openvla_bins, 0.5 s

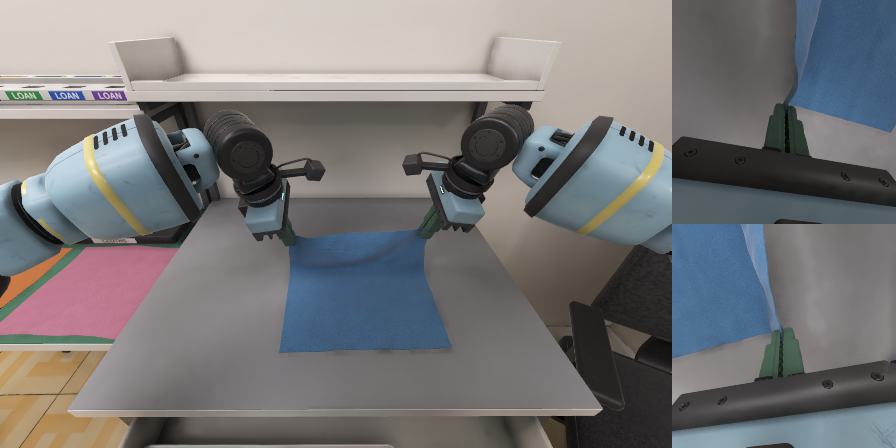R 171 13 523, -20 61 77, -3 -79 62, 2. L -88 25 515, 18 61 77, 4 78 -62, 2. Base. Head 0 36. Camera 542, 0 -81 -59

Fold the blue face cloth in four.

129 146 114 144 129 131 0 129 144 115 144 128 128 0 128 128 128 128 128
